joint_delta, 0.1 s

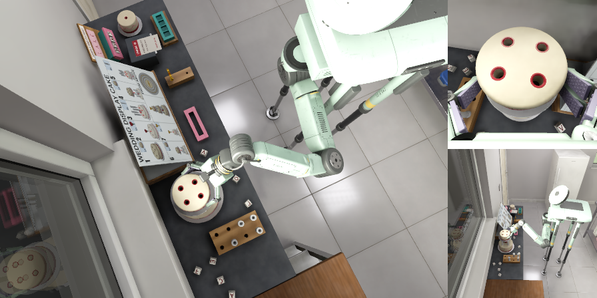R joints -95 82 58 118 111 86 -36, 680 339 230, 67 25 -70, 35 -94 0, 119. Torso joints 618. Base. Camera 610 451 1287, -5 -21 -98, -97 25 0

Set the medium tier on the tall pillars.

R492486510512513491500485 B500500500
